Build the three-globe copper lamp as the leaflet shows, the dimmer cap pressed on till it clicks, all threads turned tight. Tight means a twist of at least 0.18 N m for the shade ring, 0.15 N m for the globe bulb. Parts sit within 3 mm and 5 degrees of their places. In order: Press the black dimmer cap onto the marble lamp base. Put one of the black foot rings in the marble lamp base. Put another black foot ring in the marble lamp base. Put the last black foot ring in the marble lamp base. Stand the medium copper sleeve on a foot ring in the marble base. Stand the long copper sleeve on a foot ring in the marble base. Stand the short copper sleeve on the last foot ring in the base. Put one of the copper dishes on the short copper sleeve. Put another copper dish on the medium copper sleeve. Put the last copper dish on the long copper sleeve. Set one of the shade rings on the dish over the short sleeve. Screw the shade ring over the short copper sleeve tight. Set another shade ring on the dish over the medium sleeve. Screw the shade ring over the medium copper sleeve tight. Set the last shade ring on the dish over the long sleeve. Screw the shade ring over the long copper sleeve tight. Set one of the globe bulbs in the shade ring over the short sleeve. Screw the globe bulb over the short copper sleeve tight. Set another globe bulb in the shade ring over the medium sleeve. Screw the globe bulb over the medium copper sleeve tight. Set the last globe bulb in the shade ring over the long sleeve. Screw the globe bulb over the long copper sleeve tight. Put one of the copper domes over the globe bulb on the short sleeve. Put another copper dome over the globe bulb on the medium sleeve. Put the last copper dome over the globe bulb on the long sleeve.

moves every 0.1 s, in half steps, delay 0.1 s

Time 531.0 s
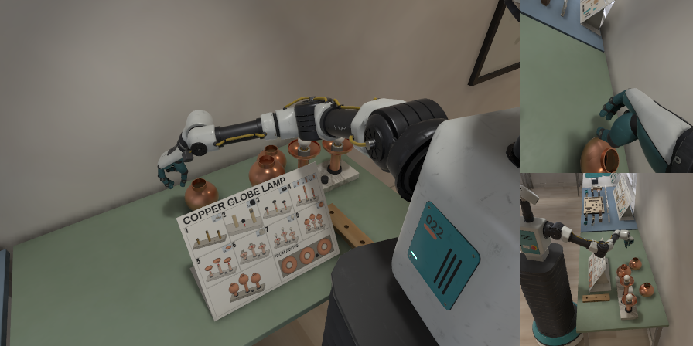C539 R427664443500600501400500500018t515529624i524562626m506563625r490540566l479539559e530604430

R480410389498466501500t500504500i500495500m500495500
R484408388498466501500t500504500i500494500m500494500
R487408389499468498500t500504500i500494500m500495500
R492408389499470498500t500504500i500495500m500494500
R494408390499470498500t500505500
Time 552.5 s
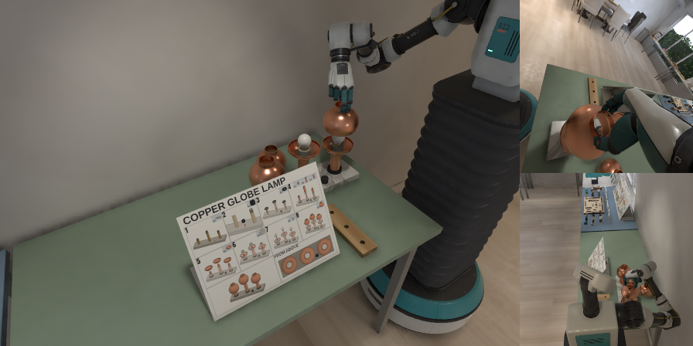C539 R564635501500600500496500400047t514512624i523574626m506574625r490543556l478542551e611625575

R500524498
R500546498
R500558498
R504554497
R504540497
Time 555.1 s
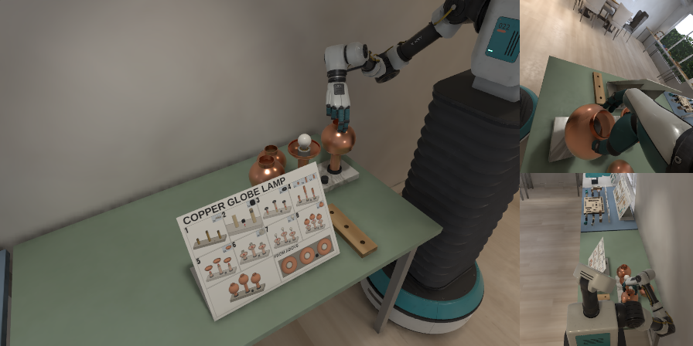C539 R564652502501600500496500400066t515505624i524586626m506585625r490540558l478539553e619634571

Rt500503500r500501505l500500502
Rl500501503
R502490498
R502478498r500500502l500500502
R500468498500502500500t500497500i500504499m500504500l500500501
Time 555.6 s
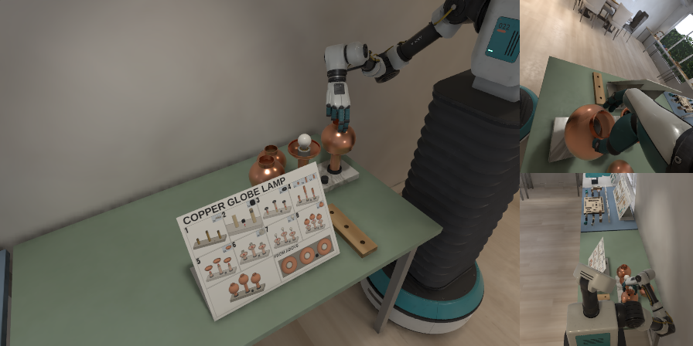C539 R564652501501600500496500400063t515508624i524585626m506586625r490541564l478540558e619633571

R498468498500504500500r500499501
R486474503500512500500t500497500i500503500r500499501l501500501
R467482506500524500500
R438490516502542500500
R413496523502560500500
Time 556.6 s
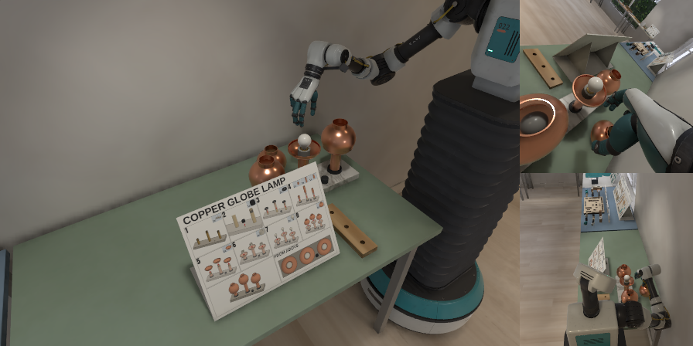C539 R532652511502600500434501425070t515504624i524589626m506589625r490540566l479539559e613633565

R400594531503554504500
R409594525503548504500
R416592520503542504500
R432578515503534504500
R449560510502526502500
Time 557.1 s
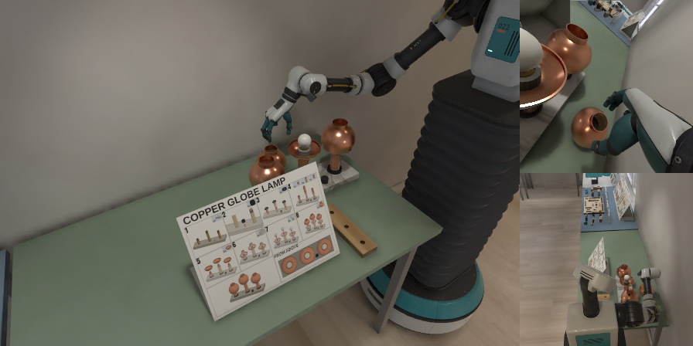C539 R508675518501600500409501458070t515504624i524589626m506589625r490540566l479539559e608635547

R471540506502518502500
R490530500
R500520500
hold
hold
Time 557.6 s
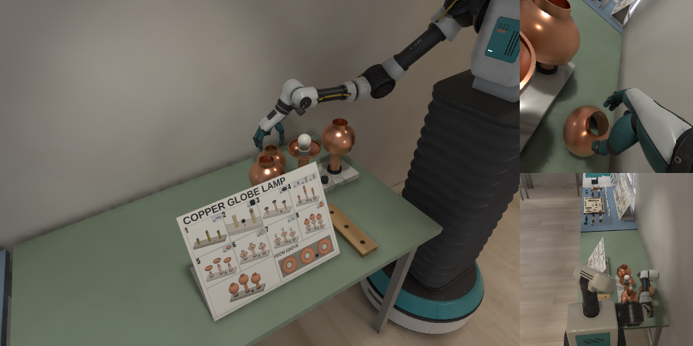C539 R503684519501600501405501468070t515504624i524589626m506589625r490540566l479539559e604633539

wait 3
R504496499
hold
hold
R504504497498500502500
R504512497
R504520497
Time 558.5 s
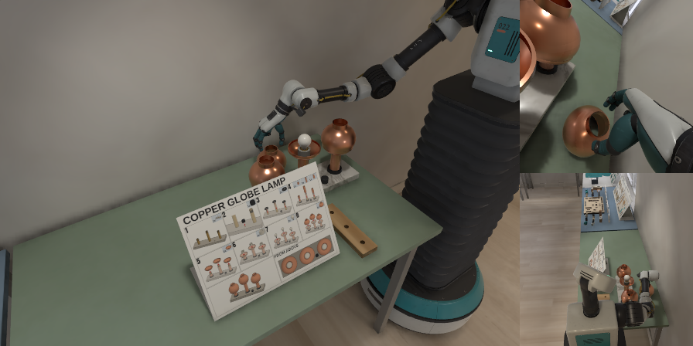C539 R503685519500600500405500468070t515504624i524589626m506589625r490540566l479539559e604633539

R502518498500500502500
R502512500
hold
R504496499
Rt500506500i500496500m500495500
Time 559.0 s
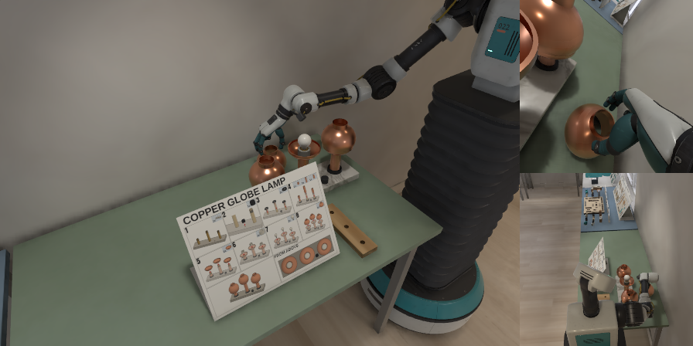C539 R503689519499600500405500468070t515504624i524589626m506589625r490540566l479539559e605633538

R504496499
R502498500i500496500m500495500
Rt500505500i500496500m500495500
Rt500505500i500496500m500495500
Ri500496500m500495500
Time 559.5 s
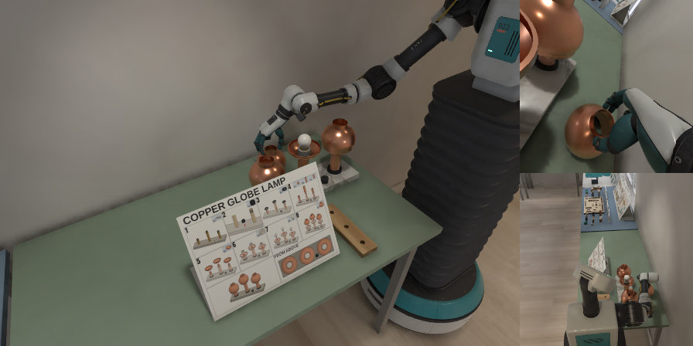C539 R502689519499600500405499468056t515512624i524583626m506582625r490540566l479539559e605633538

Rt500504500i500495500m500495500
Rt500499500i500495500m500495500
Ri500495500m500499500
Rt500501500i500499500
R504496499t500510499i500498499m500497499r500500499
Rt501517498i499495499m500493498r500500497l500500498
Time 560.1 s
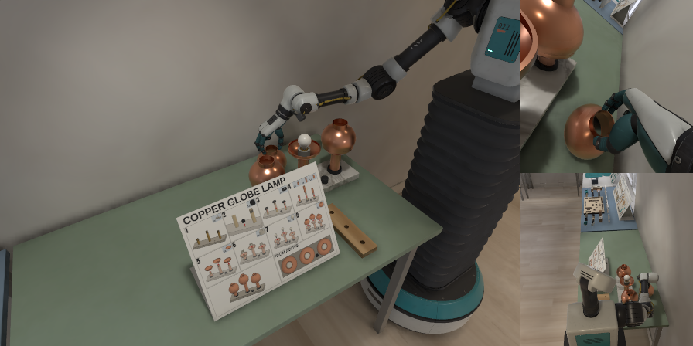C539 R502689519499600500405499468051t515512624i524578626m506578626r490540566l479539559e605633538

Rt501519498i499493499m500491498l501500497
Ri499492499r500500497
Rt501518498i499491499m500490498r500500497l501501497
Rt501518497r500500497
Rr500500497l500500498
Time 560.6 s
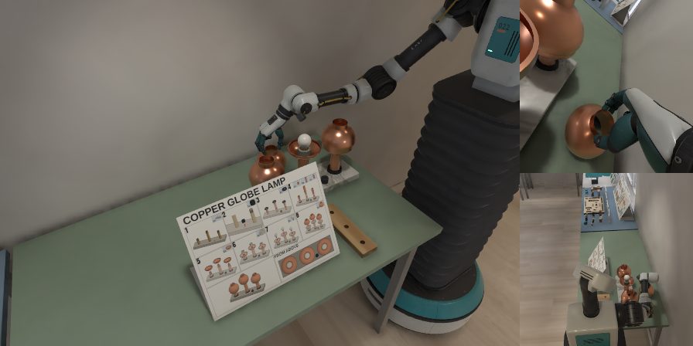C539 R503689519499600500405500468047t515515625i523577625m506577625r491540561l479539555e605633538

Rr500500497l500500498
R502498500
hold
Rr499501498l500501499
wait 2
R504484499r500501499l500501499
R504466499
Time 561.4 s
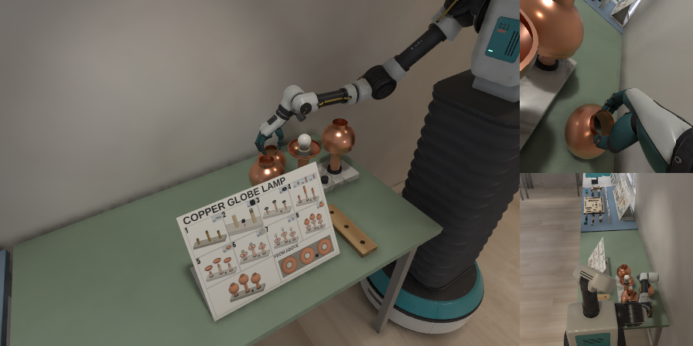C539 R502689519499600500405500468047t515515624i523577625m506577625r490541557l479541552e604633538

R504434497
R505404495500502500500r500502499
R510376490500504500500
R515360483500508500500
R520354474500510500500
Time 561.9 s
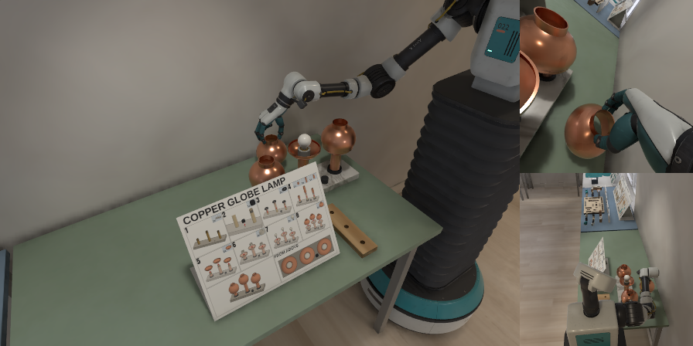C539 R503673518499600500405500469047t515515624i523577625m506577625r490543556l478541551e605633541

R524354467500510500500
R529356460500508500500
R532360453500506500500
R536368444500504498500
R545380437500504498500
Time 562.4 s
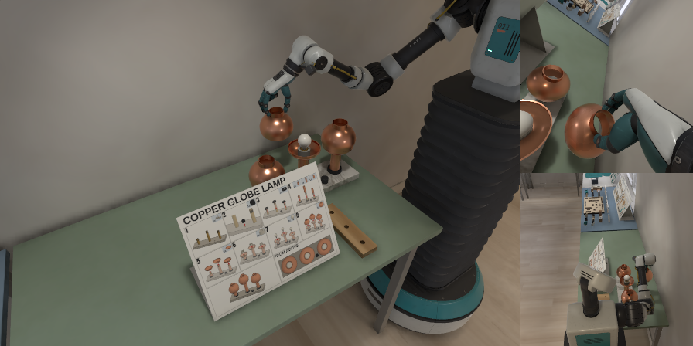C539 R509639510499600500403499476047t515515624i523577625m506577625r490543556l478541551e600629536

R554404429500506498500
R563432423500508500500
R570466420500510500500
R574488419500510500500
R561504436500508498500
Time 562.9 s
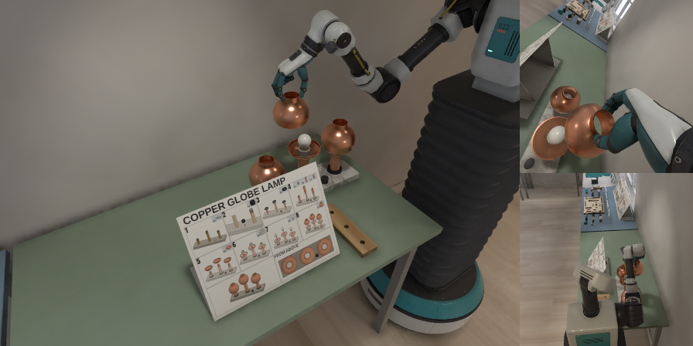C539 R522620493499600500402499482047t515515624i523577625m506577625r490543556l478541551e601627515

R543512457502506498500
R523518479
R509520492500502500500
R502512500
R504502499
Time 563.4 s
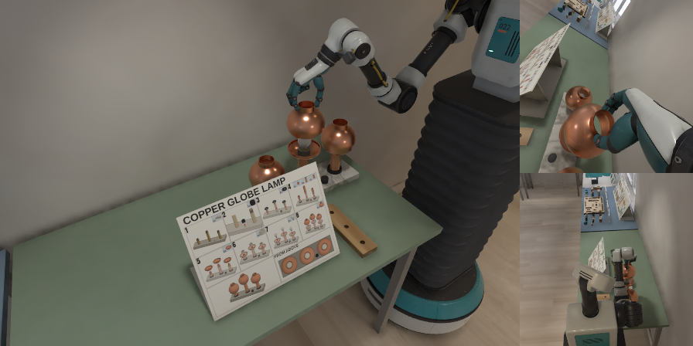C539 R531624484500600500401500487047t515515624i523577625m506577625r490543556l478541551e609630504

hold
hold
hold
R504508499500500502500
R504524499
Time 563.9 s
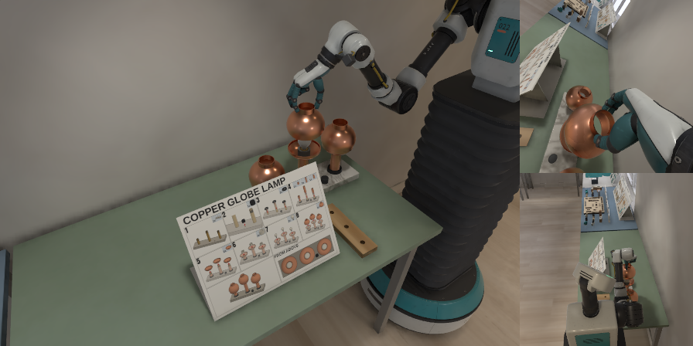C539 R531625484500600500401500487047t515515624i523577625m506577625r490543556l478541551e610631504

R504546499500500502500
R504556499
R504552499
R504538499
R504524499
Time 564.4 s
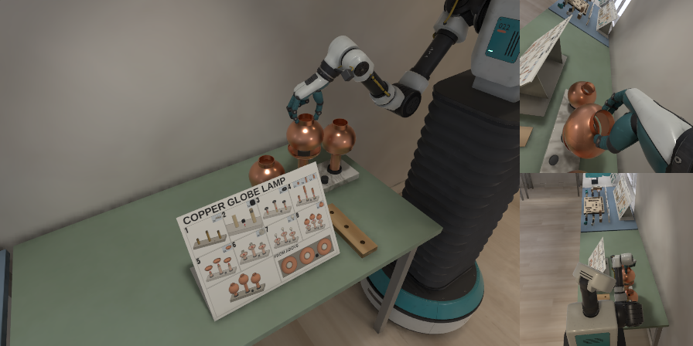C539 R531636484499600500401499487047t515515624i523577625m506577625r490543556l478541551e615636507

R504518499
R504512499
R502508500t500518497i500492499
R502502500
hold
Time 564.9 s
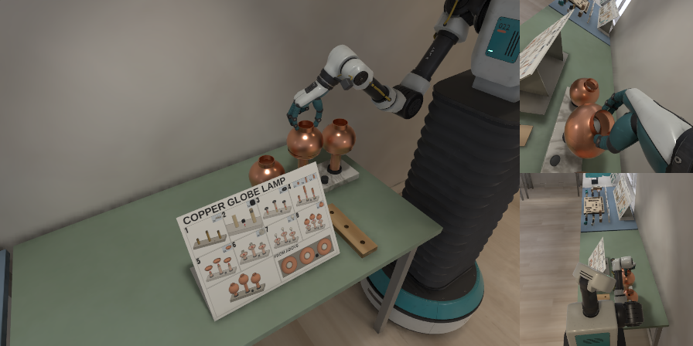C539 R531641484498600500401499487047t515515624i524577625m506577625r490543556l478541551e618638508

R504496499
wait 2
Rt500509499i499496500m500495499
Rt501500500i500499500m500499500
Rt500498500i500502500m500502500
Rt500496500i500504500m500504500
Rt500493500i500508500m500508500r500499502l500499501
Rt500495500i500506500r500497503l500499504
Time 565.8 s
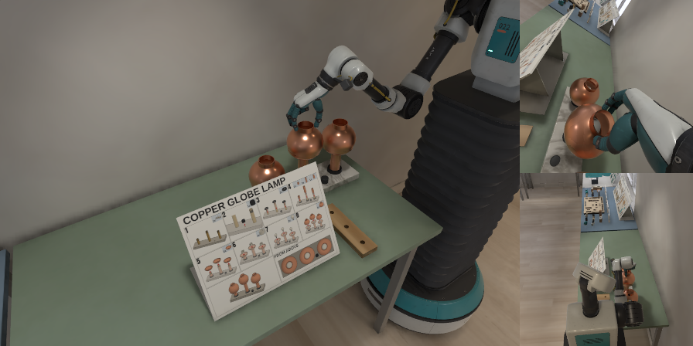C539 R531642484498600500401498487054t515511624i524581626m506581626r490543556l478541551e618638508

Rt500498500m500503500r500498506l500499503
Rr500499504l501499505
Rl501499504
Rr500500502l501499504
R502490500r500500502l500500502
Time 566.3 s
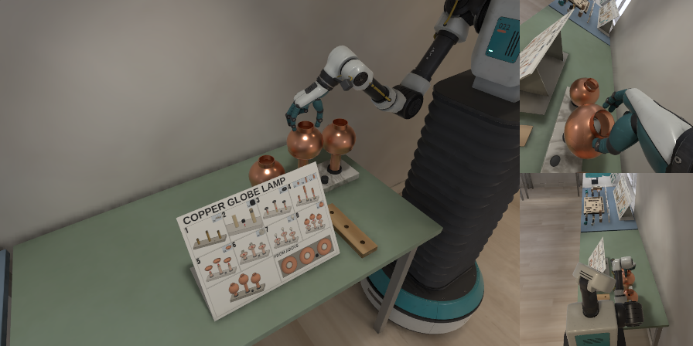C539 R531642484498600500401498487062t515508624i524585626m506585626r490541562l479539557e618638508

R504480499r500500502l500500502
R502470500r500500502l500500501
R504466501r500500502
R503464514r500500502
R504464534
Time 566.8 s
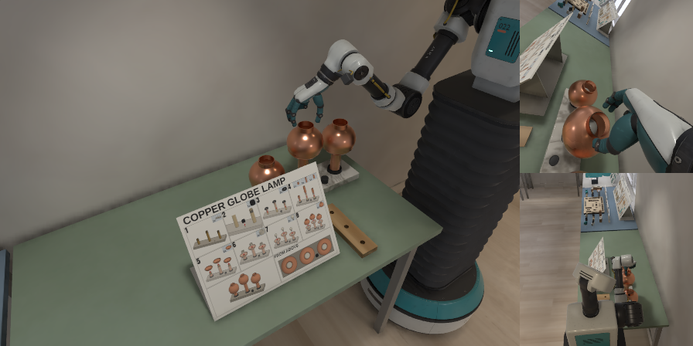C539 R531637484498600500401498487062t515508624i524585626m506585626r490540565l479539560e616637508

R505462560
R508458586500498500500
R508456596
R508458594500500500500
R508466574
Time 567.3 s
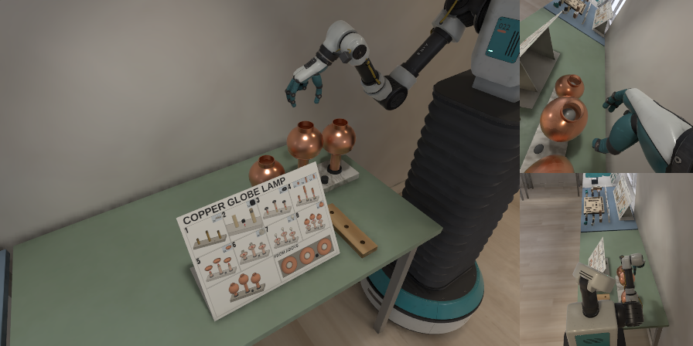C539 R532628502498600500401498486062t515508624i524585626m506585626r490540566l479539560e609636523

R507474548
R504484524
R503490507
hold
hold
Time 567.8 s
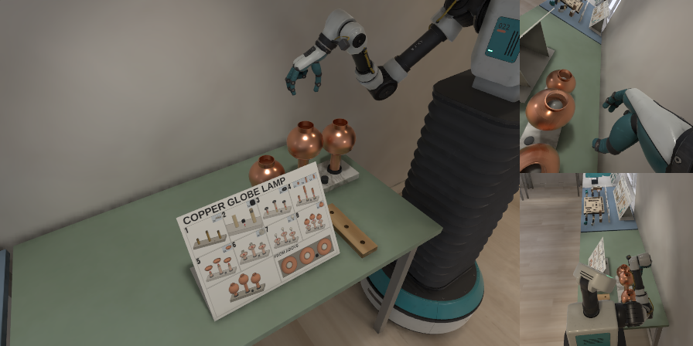C539 R532624511498600500401498487062t515508624i524585626m506585626r490540566l479539560e606634538

hold
hold
hold
hold
hold
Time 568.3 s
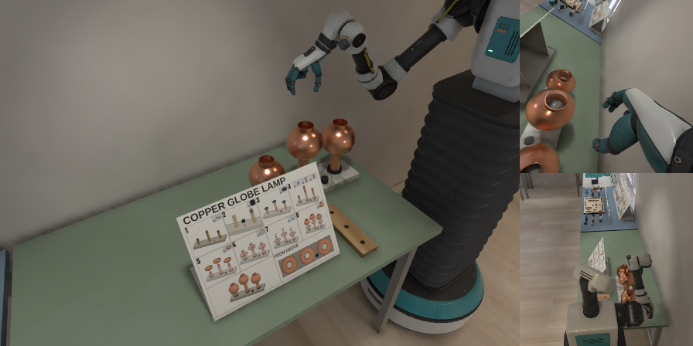C539 R532624511498600500401498487062t515508624i524585626m506585626r490540566l479539560e605634538

hold
hold
hold
hold
hold
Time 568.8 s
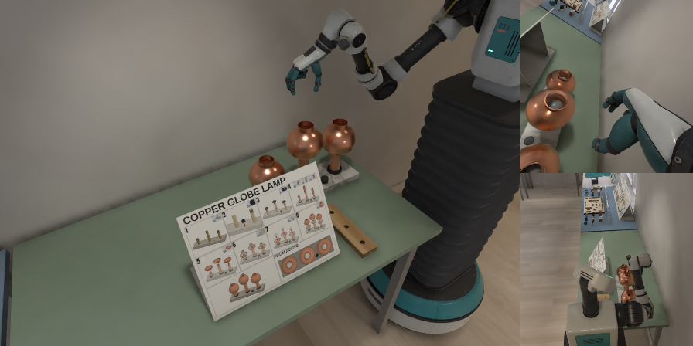C539 R532624511498600500401498487062t515508624i524585626m506585626r490540566l479539560e605634538

done
